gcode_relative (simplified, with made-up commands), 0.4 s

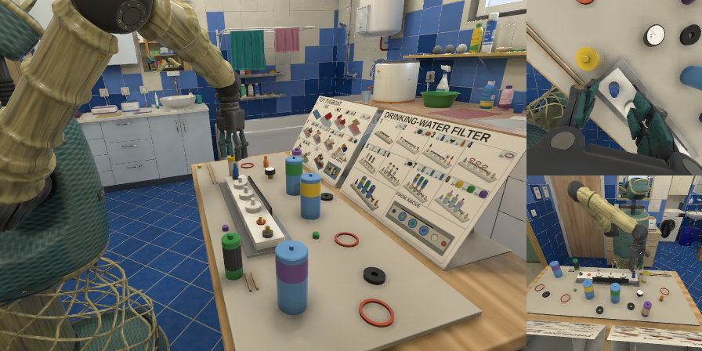R 632 12 139, 1 1 -100, 56 -83 0, 58. Base. Camera 495 -935 431, 22 90 -37, 96 -26 -5

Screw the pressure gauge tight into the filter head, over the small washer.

G91 G1 X50.0 Y11.1 Z-3.8 A-0.3 B0.1 C14.3 S58.0
